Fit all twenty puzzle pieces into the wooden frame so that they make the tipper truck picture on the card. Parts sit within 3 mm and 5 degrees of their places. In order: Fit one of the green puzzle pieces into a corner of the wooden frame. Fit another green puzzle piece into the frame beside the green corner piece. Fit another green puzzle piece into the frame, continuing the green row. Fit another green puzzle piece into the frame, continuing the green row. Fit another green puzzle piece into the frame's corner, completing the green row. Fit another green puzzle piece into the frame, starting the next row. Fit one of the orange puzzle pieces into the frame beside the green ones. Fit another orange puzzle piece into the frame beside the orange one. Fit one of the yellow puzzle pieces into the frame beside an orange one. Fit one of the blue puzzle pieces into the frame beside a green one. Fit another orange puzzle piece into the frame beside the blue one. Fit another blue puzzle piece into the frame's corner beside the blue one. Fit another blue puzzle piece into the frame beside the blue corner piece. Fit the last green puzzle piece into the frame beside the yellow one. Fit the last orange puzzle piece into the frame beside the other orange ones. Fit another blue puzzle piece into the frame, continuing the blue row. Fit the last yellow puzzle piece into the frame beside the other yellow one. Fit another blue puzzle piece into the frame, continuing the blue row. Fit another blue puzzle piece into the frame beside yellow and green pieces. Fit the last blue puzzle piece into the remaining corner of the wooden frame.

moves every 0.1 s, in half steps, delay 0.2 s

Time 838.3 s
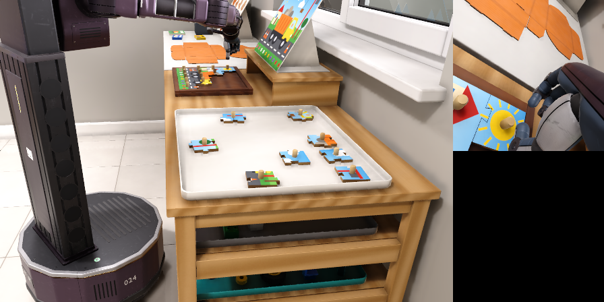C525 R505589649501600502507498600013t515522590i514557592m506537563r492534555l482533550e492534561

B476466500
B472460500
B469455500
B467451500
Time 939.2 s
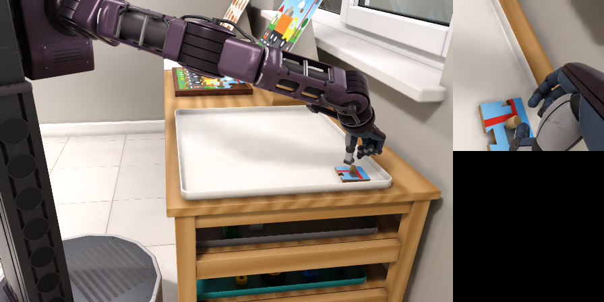C525 R573595435500600500572500570012t514522591i514557592m506536563r491534556l482533550e494534419

R498528502t501504500i501495500m499500500r501500500
R498522502t500504500
R498512500i500495500
Rt500502500i500495500
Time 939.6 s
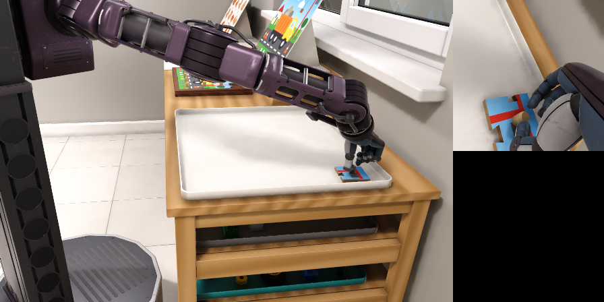C525 R573600435500600500572500570008t514524590i515554591m505536562r492534555l482533550e495537422

Rt500502500i500495500m501500500r499500500
Rt500502500i501495500
Rt500499499i500498499
Rt501502497i501497497m500500498r500500498l500501498
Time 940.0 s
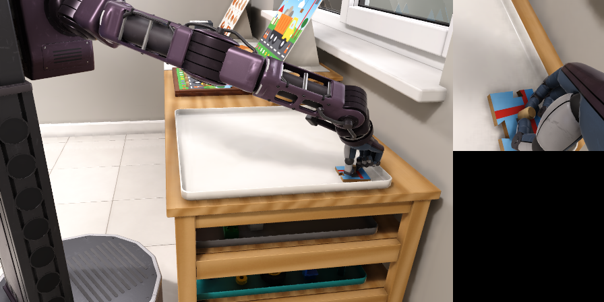C525 R573602435500600500572500570003t514527591i515549592m505536562r492534556l482533550e495538423

R496488502m500500497l501500498
R496470502t501505498i501496498r500500497l501500498
R491450511m500500497l501500498
R478440527500498500500m500500497r500500498l500500498
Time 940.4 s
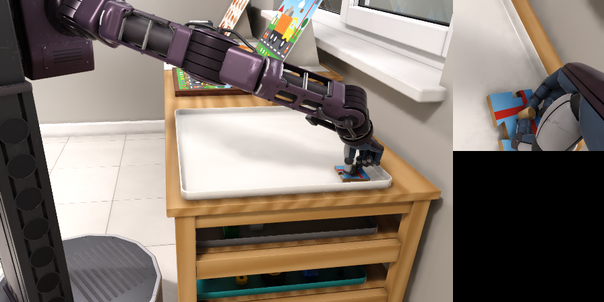C525 R573601435500600500572500570003t515527589i516548591m506536561r492534554l482533548e495537422

R459444550r500500498l500500498
R439462572t500504499m500500497r500500498l500500498
R428480590502498500500
R426492600r500501498l500501499
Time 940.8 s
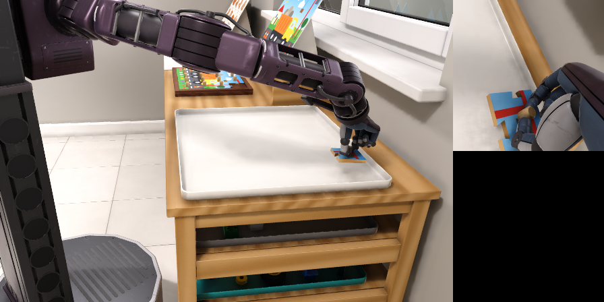C525 R569591439500600499571500570002t515527590i516548591m506536557r492534552l482533546e491529414

R427498604502496502500
R431500604m500501499l500501499
R435500604
R437500604500498500500
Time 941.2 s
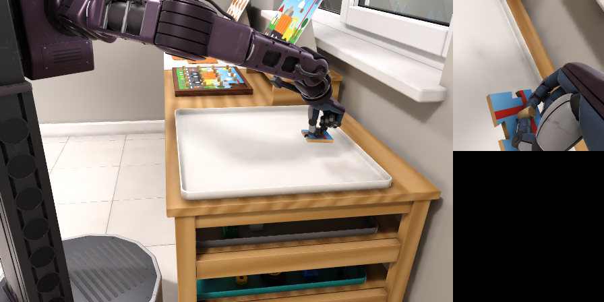C525 R555589458500600500570500571002t515528590i516548591m506536555r492534549l482534545e486524408

R439500604r500501499
R441500609502498500500
R445498609502498502500
R447500611500496502500
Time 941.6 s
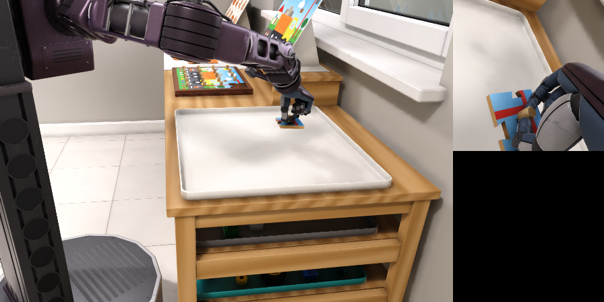C525 R542589479500600499569500572002t515528590i516548591m506537554r492535549l482534544e488526411

R451500611e538540563
R455500611500498500500e538538570
R457498614e537538580
R459500614500498500500
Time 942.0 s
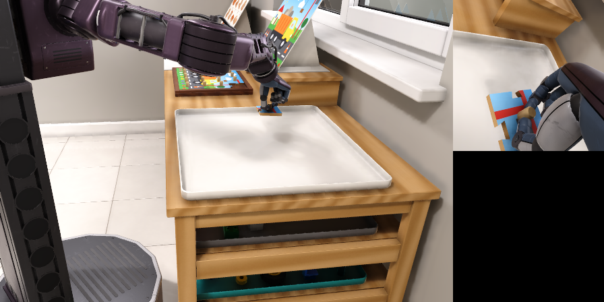C525 R532589501499600500568501573002t515528590i516548591m506537554r492535548l482534544e495534421

R463500614500496498500
R467500616
R469500616502498500500
R471498616502498500500
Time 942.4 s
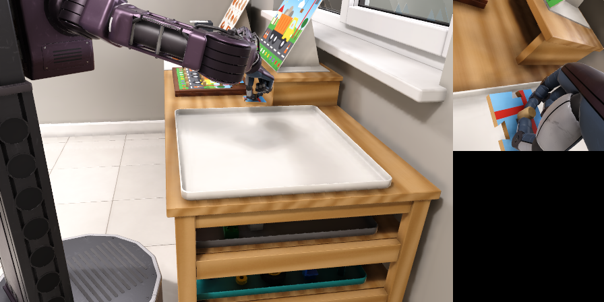C525 R524589524500600500567500574002t515528590i516548591m506537554r492535548l482534544e501542439

R473498617500498500500
R475498619500498498500e497508616
R479500619500498498500
R483498617502498498500
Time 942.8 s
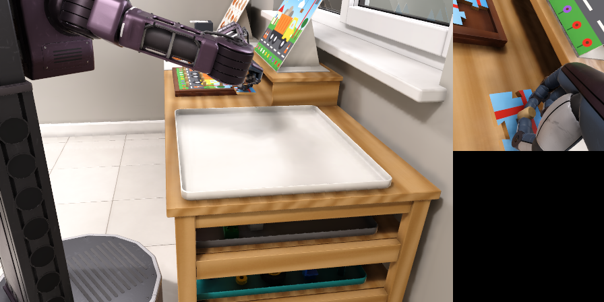C525 R518589547499600500566501575002t515528590i516548591m506537554r492535548l482534544e503548461

R487498615502496500500
R489498612
R492502602
R493510584
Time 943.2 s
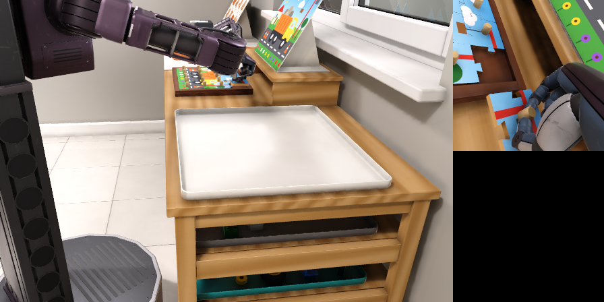C525 R515589571499600500565501576002t515528590i516548591m506537554r492535548l482534544e500548485

R496518560
R500524536
R501522516500498498500
R500512504
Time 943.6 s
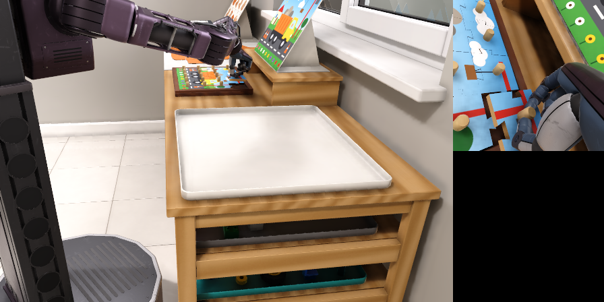C525 R513591588499600500564501577002t515528590i516548591m506537554r492535548l482534544e491547503

hold
hold
hold
hold
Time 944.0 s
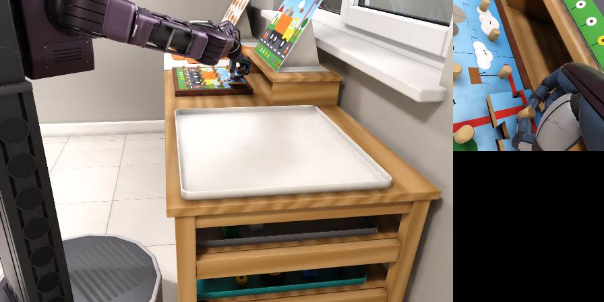C525 R513594590499600500563501577002t515528590i516548591m506537554r492535548l482534544e489548505

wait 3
R502504500502504494500
R504508500507506490500
R504510500
R500508498502502496500
